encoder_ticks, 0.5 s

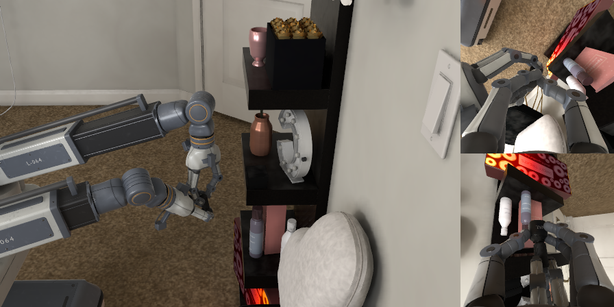R joints -16 100 46 21 -55 -118, 633 76 207, 58 48 -66, -64 77 0, 20, tips 0 -18 145, 12 18 146, -12 19 146. L joints -7 110 200 2 -108 -136, 636 90 254, 2 -4 -100, 81 59 0, 0, tips 0 6 143, 12 -1 143, -12 -20 147. Torso joints 186. Camera 677 -922 967, 2 86 -50, 100 -2 0
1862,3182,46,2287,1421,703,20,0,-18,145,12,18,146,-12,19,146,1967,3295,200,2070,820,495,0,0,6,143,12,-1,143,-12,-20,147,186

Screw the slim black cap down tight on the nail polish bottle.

1863,3182,46,2290,1419,698,5,0,4,134,12,1,139,-12,-2,137,1969,3295,201,2069,820,498,5,0,9,144,12,-4,143,-12,-23,147,186
